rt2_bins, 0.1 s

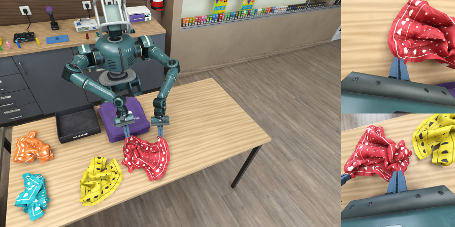R 635 -125 134, 48 -3 -87, 1 -100 3, 2. L 667 74 78, 46 -13 -88, -33 -94 -3, 2. Base. Camera 1395 -265 1102, -61 33 -72, 42 90 6

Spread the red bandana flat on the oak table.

0 129 127 136 128 125 129 255 127 131 137 130 126 127 255 128 128 128
